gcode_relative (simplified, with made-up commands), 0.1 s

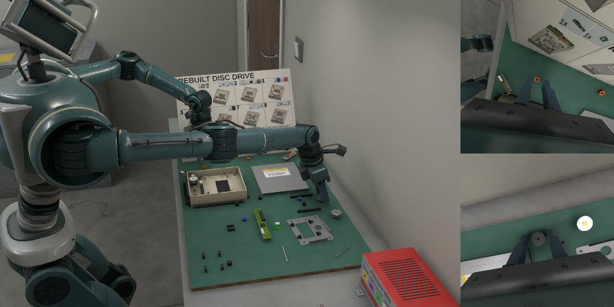R 698 -274 34, 28 -10 -95, -35 -94 0, 39. L 486 89 49, 0 0 -100, 98 -19 0, 22. Base. Camera -63 -1109 762, 42 78 -47, 87 -49 -3

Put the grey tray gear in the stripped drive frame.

T1 G91 G1 X0.1 Y0.0 Z-0.7
